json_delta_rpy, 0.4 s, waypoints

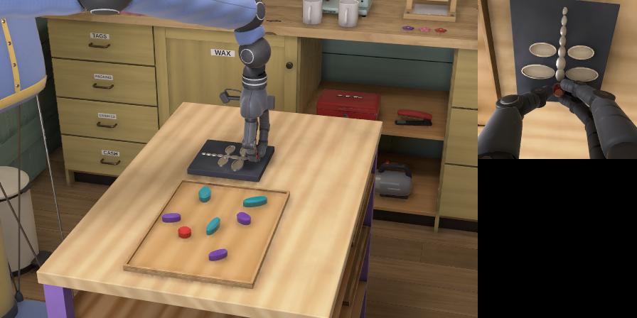R 702 325 44, -1 1 -100, -31 95 1, 10, tips 0 -18 176, 15 15 178, -15 14 178. Base. Camera 1638 -1206 930, -48 75 -45, 84 54 -1

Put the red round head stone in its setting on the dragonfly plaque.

{"arm": {"position": {"x": 0.1, "y": 0.0, "z": -1.3}, "grip": 0.12, "thumb": {"thumb_x": 0.0, "thumb_y": -3.8, "thumb_z": 0.0}, "index": {"index_x": 0.0, "index_y": 3.6, "index_z": 0.0}, "middle": {"middle_x": 0.0, "middle_y": 4.4, "middle_z": 0.0}}}
